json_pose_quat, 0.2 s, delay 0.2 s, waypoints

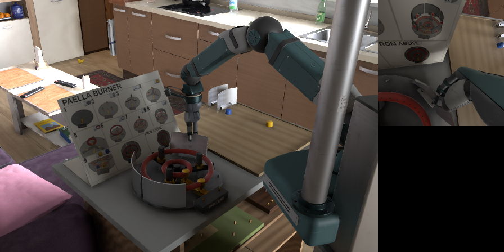R 542 284 76, -65 18 -74, 67 -34 -67, 0, tips 16 38 124, 21 54 125, 4 52 125. Base. Camera -613 593 751, 86 -22 -46, -25 -97 1
{"arm": {"position": [0.542, 0.284, 0.076], "rotation": [0.270, -0.782, -0.508, 0.239], "gripper": 0.000, "thumb": [0.016, 0.038, 0.124], "index": [0.021, 0.054, 0.125], "middle": [0.004, 0.052, 0.125]}, "base": [0.000, 0.000, 0.000]}

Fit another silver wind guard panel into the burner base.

{"arm": {"position": [0.540, 0.285, 0.076], "rotation": [0.272, -0.778, -0.511, 0.244], "thumb": [0.014, 0.052, 0.119], "index": [0.020, 0.045, 0.122], "middle": [0.005, 0.048, 0.123]}}
